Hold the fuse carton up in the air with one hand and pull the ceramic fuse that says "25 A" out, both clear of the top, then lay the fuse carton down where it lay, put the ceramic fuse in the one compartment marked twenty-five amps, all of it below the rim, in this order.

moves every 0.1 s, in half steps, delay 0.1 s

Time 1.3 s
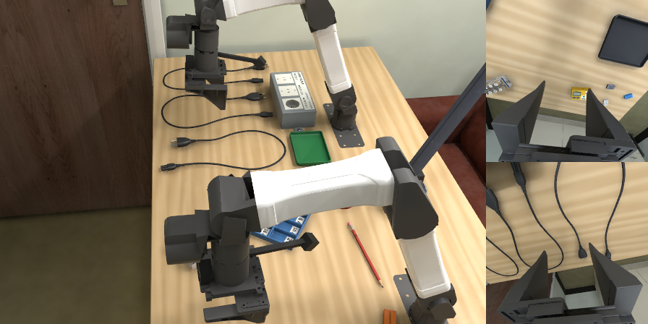C543 R489687512502600500513499401075 L508687366502600501512501401075

hold
L490502506501506503500
L472506517503514504500
L448510535503528508500
L424516557503542512494
L415520575505552513500
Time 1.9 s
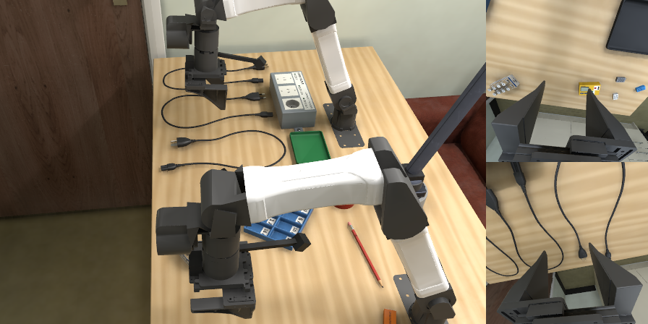C543 R489687512502600500513499401075 L501688370498600502500502400069

L409524587506558516500
L411528597506560516500
L418530605503558517493
L427532611503558517500
L437534612504556515500
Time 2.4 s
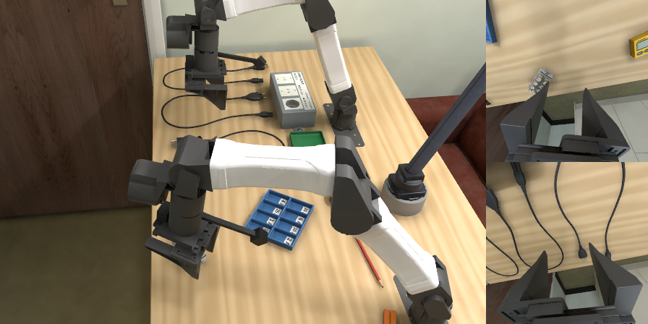C543 R489687512502600500513499401075 L481693392487599508454501411062

L450534605505550513500
L462530593505542513500
L474524572503532508500
L480518550502522505500
L489512532502512505500
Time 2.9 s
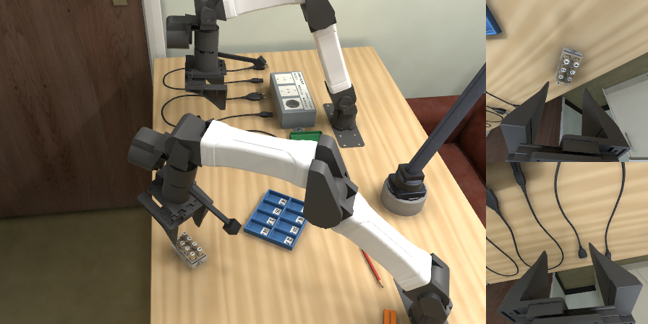C543 R489687512502600500513499401075 L472699413482597516426497433062

hold
hold
hold
L498514504496506500496
L496530505488508501500
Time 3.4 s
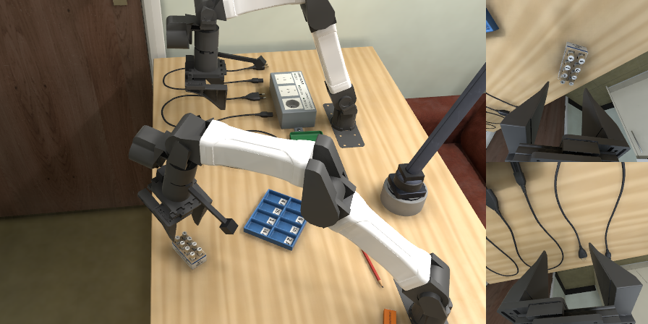C543 R489687512502600500513499401075 L471700415481597517424496435062

L489546510481512502500
L483560516479516503500
L488568516479516501500
L497564510482512496500
L500548504
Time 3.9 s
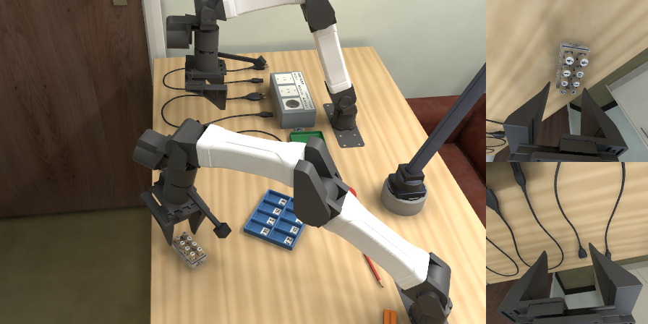C543 R489687512502600500513499401075 L469710417480598505418486445058

L499532502493504497500
L501516503496502498500
L499512502
L500514500498502499478
hold
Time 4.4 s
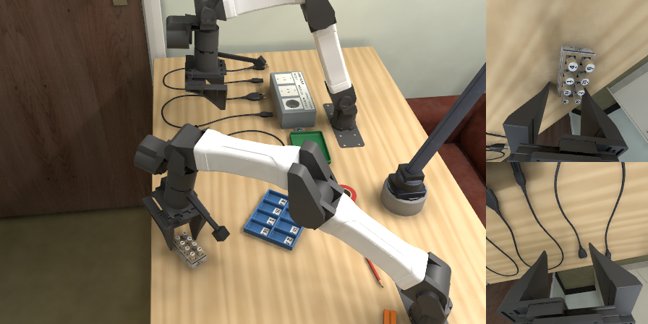C543 R489687512502600500513499401075 L469713417482598502417486446058

L501512503
L500512500498500499496
hold
hold
L500512500498500499490
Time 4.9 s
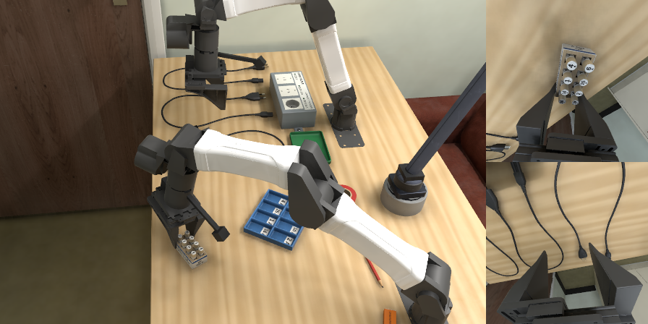C543 R489687512502600500513499401075 L469714418482598502417486447037

L500510500498500499490
L499510502498500499490
L498510499498500499490
L498510499498500499490
hold
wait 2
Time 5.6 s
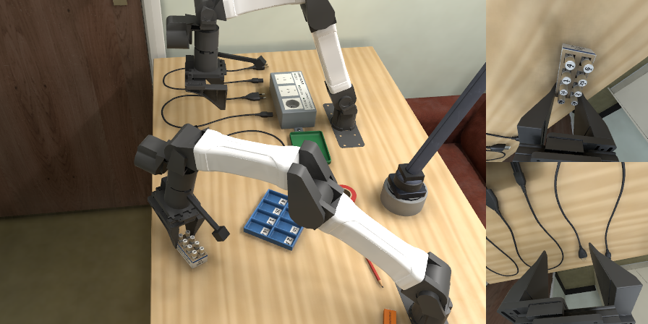C543 R489687512502600500513499401075 L469714418482598502417486447036

hold
L500492500499502502500
R499500497500500500494 L501470503499502506500
R496504485494504499500 L505446503500508509500
R492510465487508498495 L511420505498518513500
R493514437480516495500 L521408508494532513500
R494516411473522491494 L531412508489546513500
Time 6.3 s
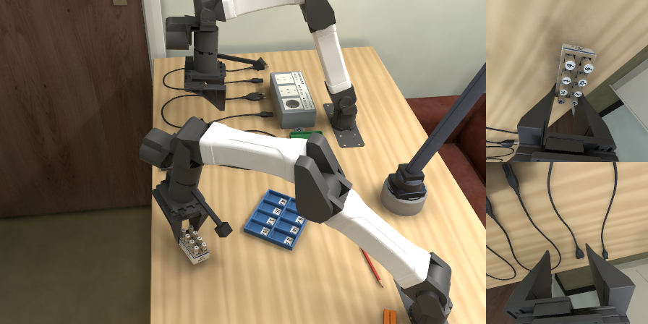C543 R489688508503600494509494401064 L471707418479598503413483453036

R495512395466526488500 L540430508485554508500
R499508391465526485495 L544452506482556505500
R500502389464528483500 L546466506479558501500
R504496391466526479494 L548470507479556501500
R505492392466526475500 L548470512481558502500
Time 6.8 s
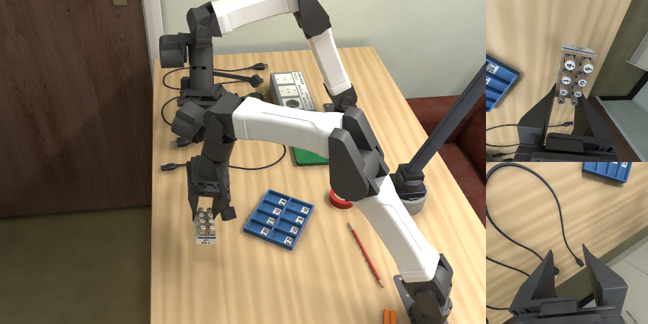C543 R489689484511593466485467407047 L481696420478598500402478500036

R506488394467524471495 L549470513480558504500
R509484398468524469500 L549472514480558504500
R509478402469522467494 L548476516481558502500
R511476408471520464500 L548478521481556502500
R513476413473518460495 L549480523481558502500
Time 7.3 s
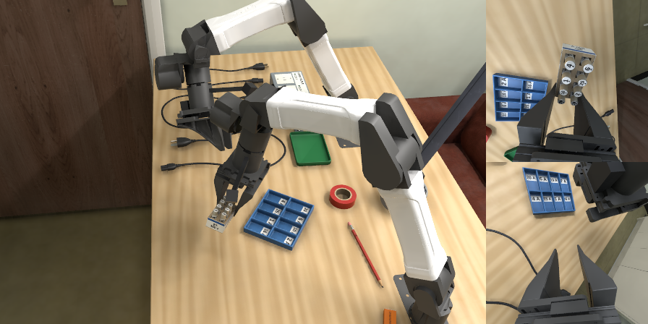C543 R492684460523576439457452424036 L494693424479598495414484549036

R513476422474516461500 L550482526481558502500
R511472430476514462494 L548482525481556502500
R511476441480510464500 L546484524481552502500
R509484453486508469495 L541484522484544501500
R505490467490506480500 L532486513488532501500
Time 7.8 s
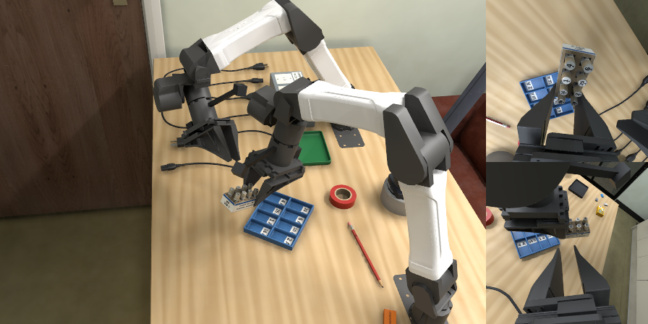C543 R496678444536554424434457439020 L506692431477597490446496584036

R502494477493504488500 L520486505490522502500
R502502487495500491500 L512488499
hold
hold
R500502496499500497500
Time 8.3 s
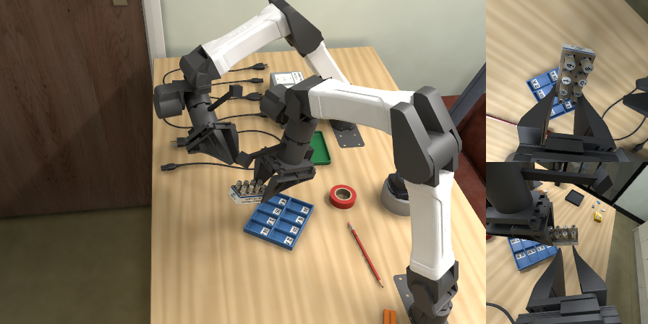C543 R496676440538549421430460441020 L510692433477597488457501590036

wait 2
R504506491500498496495
R508510484503496495500
R512516475505494494500
R517520470507492495500
R516520472507492495500
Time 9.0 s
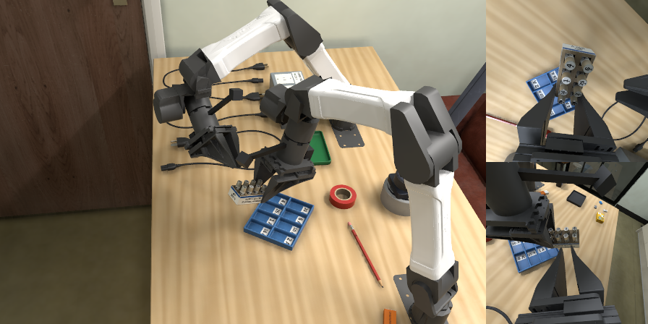C543 R497677438541549423430462439015 L510692433477597488457501590036

R514518476504494495500
R509514482504496497500
R505512489504496497500
R501512494
hold
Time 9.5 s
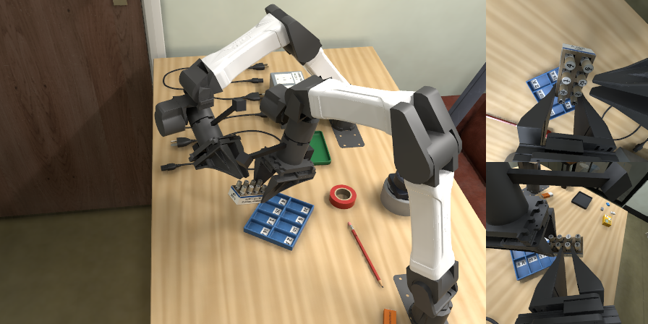C543 R501679433546549426432466435015 L510692433477597488457501590036

hold
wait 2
R501508494500500500500
R501506489498498499500
R506508487497498496500
R513508486498498495500
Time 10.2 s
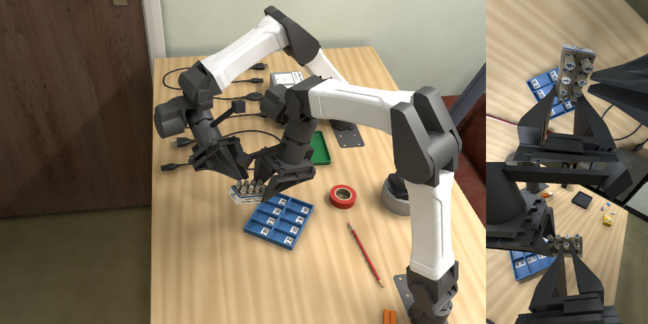C543 R500680433546549426432466435015 L510692433477597488457501590036

R513504486
R511498490498500499500
R508496493
R507494495
hold
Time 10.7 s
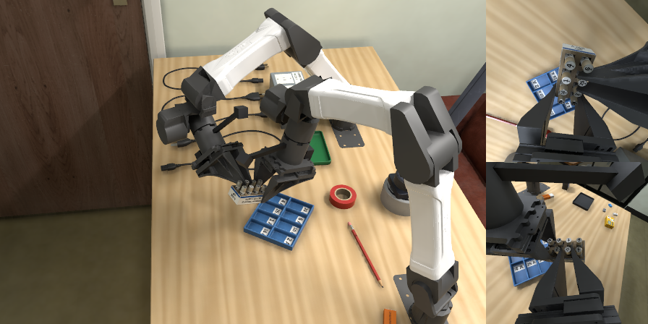C543 R502681430547548426432467435015 L510692433477597488457501590036

hold
hold
R505488498498500499497
hold
R505490498497498501497
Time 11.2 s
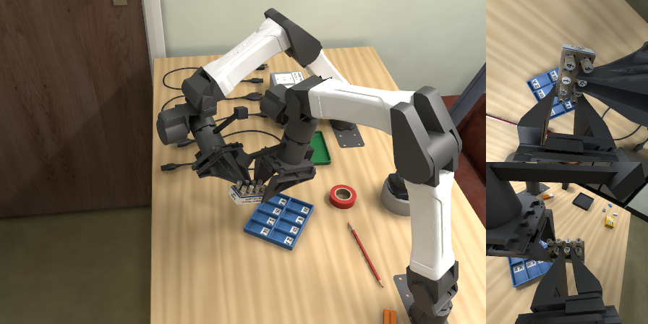C543 R502681430547548426432467435012 L510692433477597488457501590036

hold
R505488498498500499497
hold
R505482498 L501496494497500501500
R508472497494498499500 L506512492495500496500
R509460495491498500500 L509524491495500491500
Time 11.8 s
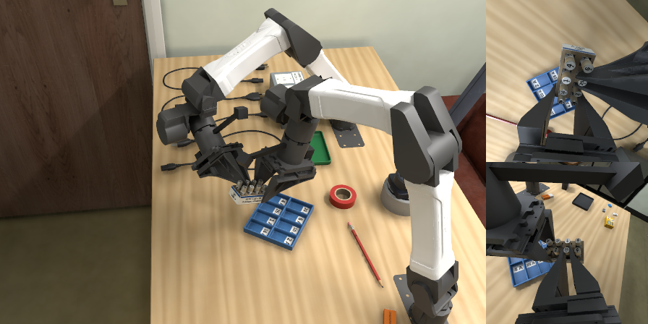C543 R502681430547548426432466435009 L510692433478597488457501590036

R509450495487500498500 L511528487494500490500
R509444495 L509530486
R511442496 L507530490
R510442498 L506530492
R508446497 L505526494496500494500
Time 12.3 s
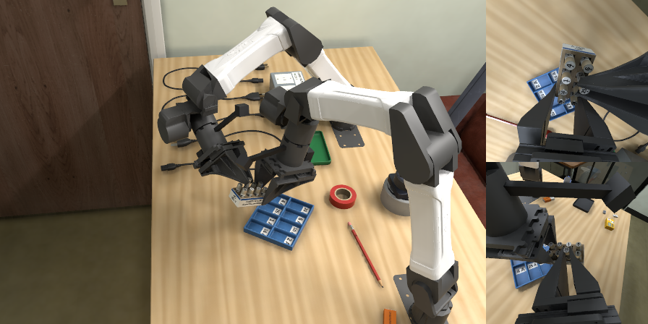C543 R504679430548547426432467435009 L510694432479597488457502590036

R505458498490500502500 L502512496499500497500
R504478502496500503500 L496494500503500504500
R501492503501500503500 L490484502505500507500
R500506504505500503500 L488478506506502510500
R501508503 L488478506505502509500
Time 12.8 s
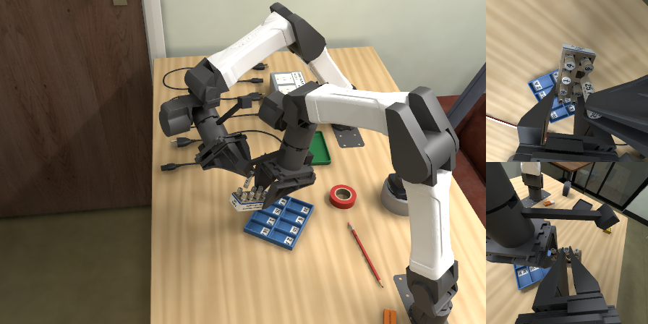C543 R504675431547547425432466436009 L510695431480597487457503590036

R501504503 L492480503
hold
hold
R488506512502502501500
R474508525503504504500 L492484498
R463506553505506509500 L488488497505494504500
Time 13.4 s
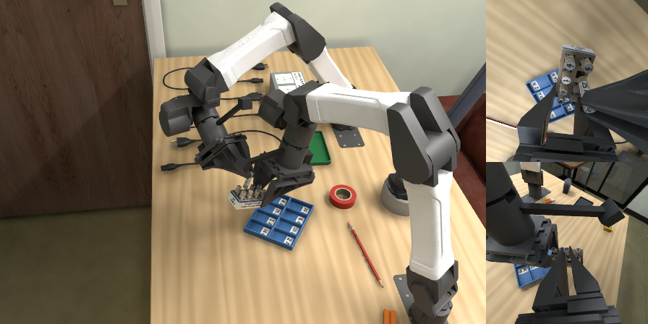C543 R503676432546548426432466435009 L509695432478597488457502590036

R459508580510506516500 L485494490508486502500
R470526603520502523500 L471502477513470502500
R489538615531498528500 L456506463513458504500
R511544616539494530500 L447508459515450505500
R527544615547492527500 L446508461516446503500
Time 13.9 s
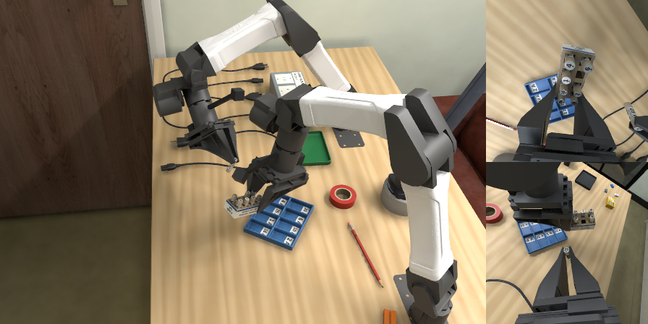C543 R496683451537563432434466433009 L505695427480597490442497582036

R536546606552488525500 L446506465518446504500
R543546591554484522500 L445506467518444504500
R543542572555486520500 L449506469518444504500
R541536553557488521500 L449506473516444503500
R538530532555488524500 L449508478516444503500
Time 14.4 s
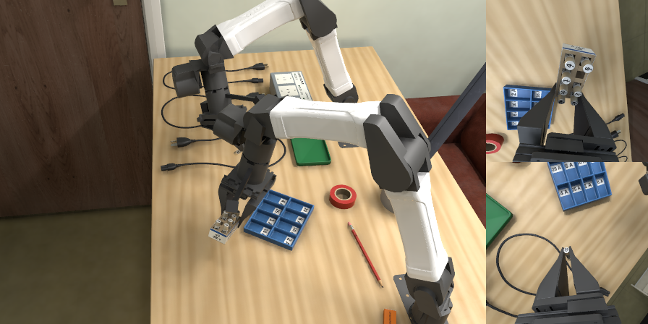C543 R504695474526591469447487416009 L494697418481598495412486546036

R534524512552488530500 L445510485516444503500
R528518487549490537500 L448514488516444503500
R524510465541492544500 L448516493515444501500
R523502438531494551500 L450520498515444501500
R526494419522496555500 L449522504517444502500
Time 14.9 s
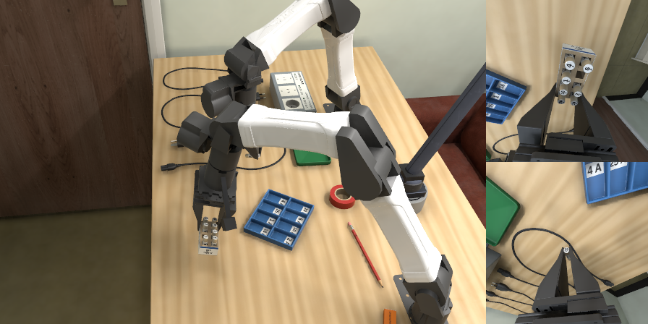C543 R511702475501599512455511411009 L482700415480598499402480499036

R528486409511498552500 L456528508516446499500
R530480410501498545500 L460536510514448498500
R522478426495498533500 L467544509511456496500
R513480446493500523500 L477550507507466495500
R505488471 L485548504504478495500
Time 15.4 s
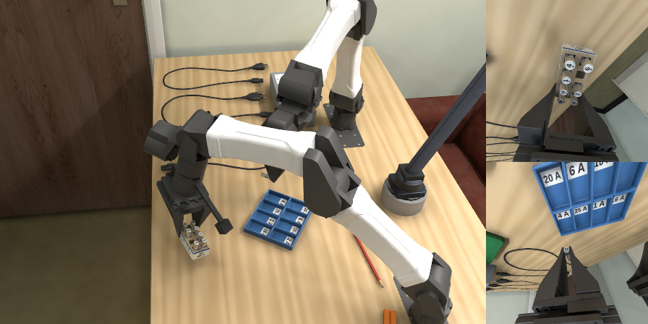C543 R518700455464591519455501411009 L471706417480598503412483455036

R500496487497500505500 L491538500502488496500
L495530497
L495524497500498496520
L499520497
L496512498
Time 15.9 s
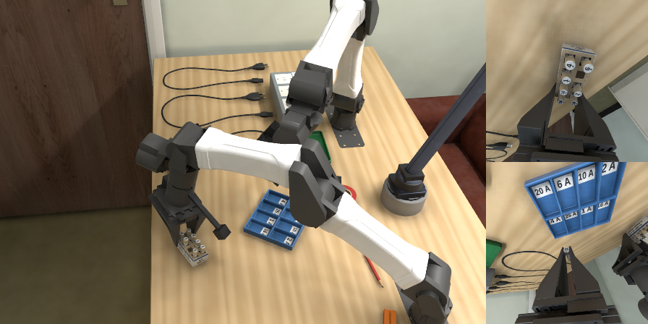C543 R519699452460590517455497411009 L469714418483598502417487447042

hold
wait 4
L500492500504498502500
L497472501506498505500
L502448501508500506500
R496502498 L506426496509500509500
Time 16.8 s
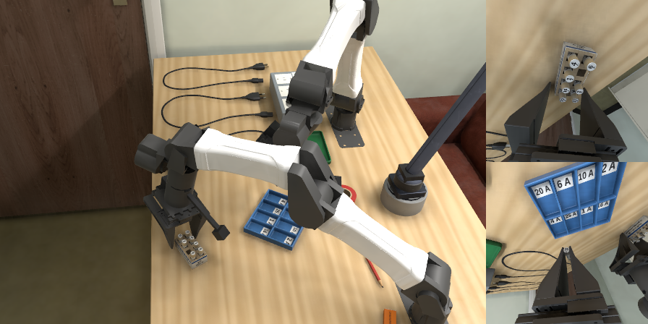C543 R519699452460590517455497411009 L468712418481598504417486446056

R499510493505498498500 L516406481509500509500
R499522484509498495500 L528406460508502506500
R500538473511496490500 L543424439503502499500
R502544468512494488500 L555440427501500494500
R502538472511494490500 L559456428500500491500
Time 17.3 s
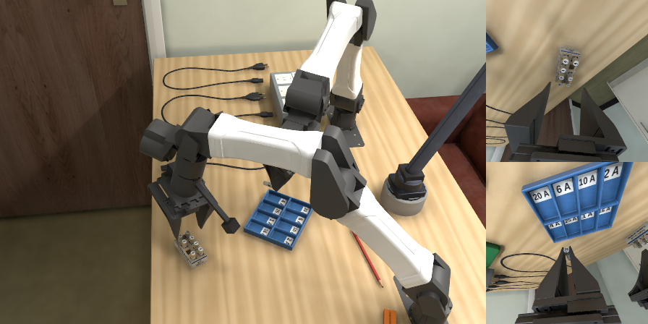C543 R519702450462590521456503410009 L473696412477597509417486446056

R502526481508496493500 L555464440499500493500
R503514488 L544472459498500495500
L531478473
R503504495501498498500 L518482486
hold
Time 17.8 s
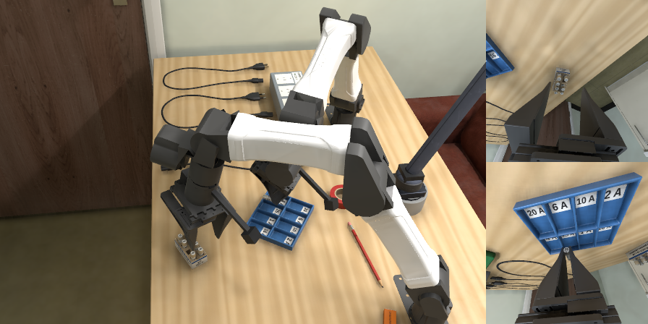C543 R519707446466590526458510410009 L483690399482598507417489445056

L506494496
L506494496
R503506495
R503512495503498499500
R502518496
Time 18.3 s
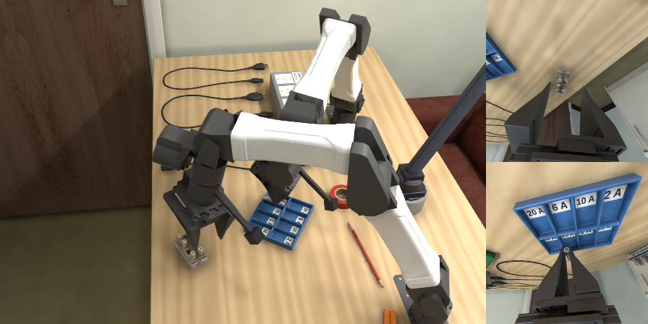C543 R519708446466590526458510410009 L484690399483598507417489445056

R500524496502498501500
R501530498504498502500
R503534504
R504532506
R502524505
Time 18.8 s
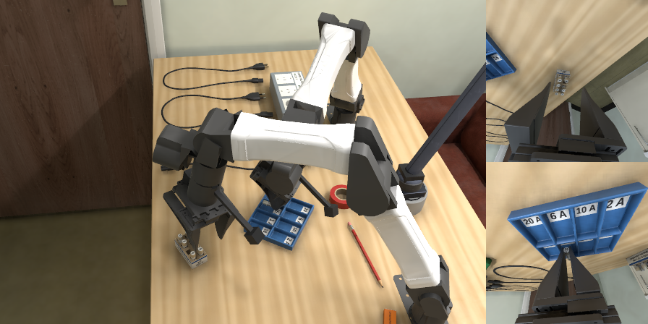C543 R519712445465590526459510409009 L484690399483598507417489445056

R500518504
R501514503
hold
hold
R501514503502500501506
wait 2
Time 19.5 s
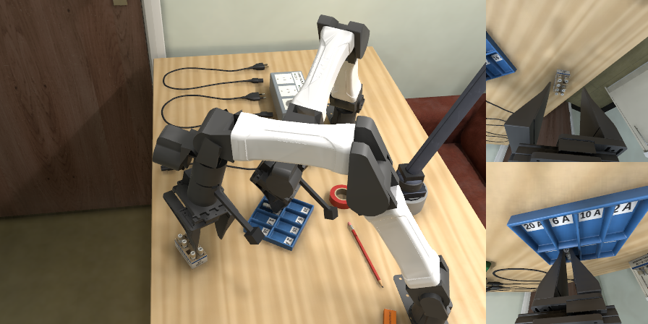C543 R519713445465590526459510409015 L484690399483598507417489445056

hold
R501502503
R498480499501500503500
R495456493498500504500
R492432485496500505500
R491416482494500504511
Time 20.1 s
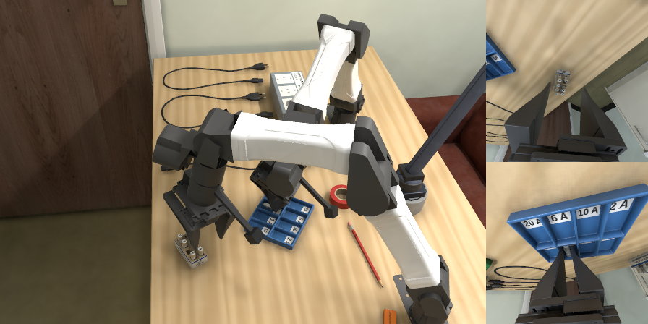C543 R519711446465590527459511410015 L484690399483598507417489445056

R493414488
R496426494496500505523
R499446497
R498464499
hold
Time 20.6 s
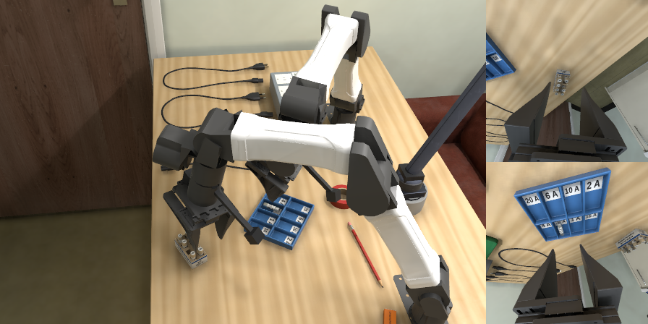C543 R518696444464590526459510409045 L484690399483598507417489445056

hold
hold
hold
hold
hold
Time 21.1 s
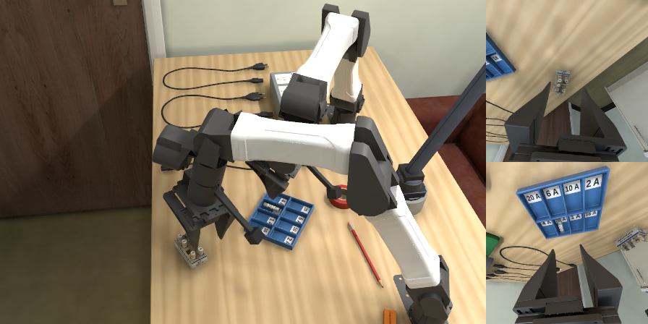C543 R518695444464590526459510409045 L484690399483598507417489445056

hold
hold
hold
hold
hold
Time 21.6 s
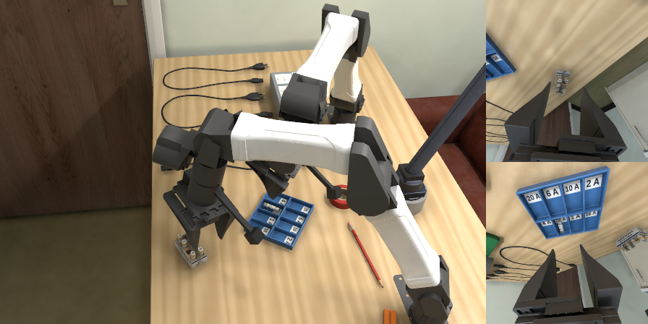C543 R518695444464590526459510409045 L484690399483598507417489445056

done
